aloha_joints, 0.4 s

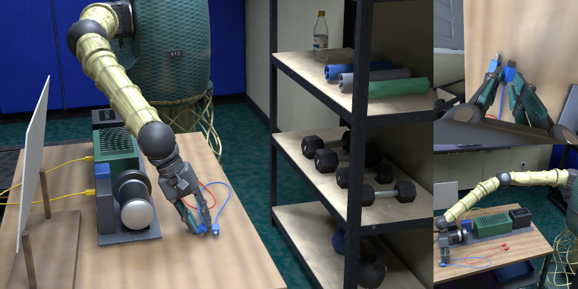R joints 96 16 44 42 -27 -58 21, 1046 -158 826, 10 38 -92, -26 -88 -39, 24. Torso joints 622. Base. Camera 2350 -498 1530, -90 27 -35, 30 95 -3
[1.684, 0.272, 0.765, 0.728, -0.465, -1.004, 0.360, 0.21, 0.622, 0.000, 0.000, 0.000]

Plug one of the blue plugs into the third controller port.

[1.683, 0.270, 0.765, 0.725, -0.464, -1.006, 0.361, 0.16, 0.622, 0.000, 0.000, 0.000]
